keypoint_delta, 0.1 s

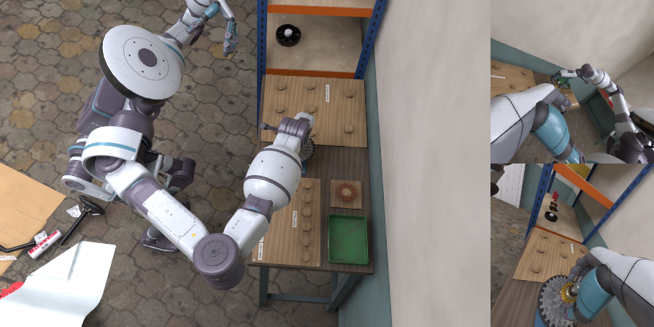R 157 1388 846, 1 100 0, 49 0 87, 51, tips 21 23 153, 33 93 155, 9 94 155. L -150 1190 1128, -52 32 -80, -86 -20 48, 119, tips 21 14 152, 30 -130 154, 6 -130 154. Base. Camera 2341, -2 88 48, 100 2 0

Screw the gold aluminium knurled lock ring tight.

R501501500518500495477500510t500500500i500500500m500500500 L500500500501500501500500501t500500500i500500500m500500500 B500500500
